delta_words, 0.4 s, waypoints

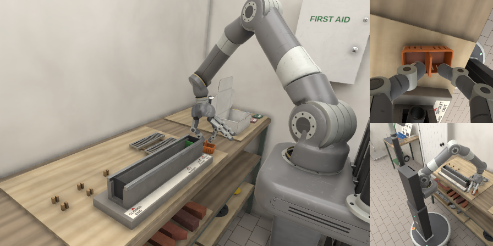R 132 462 1061, 19 98 -7, 92 -20 -34, 17, tips 0 -21 176, 30 125 157, 0 20 178, -30 124 157. Base. Camera 542, 2 35 94, 100 -7 0

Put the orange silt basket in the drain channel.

R down 10 tipaway 0 close 13t500508500i500500500m500494500r500500500 B500500500
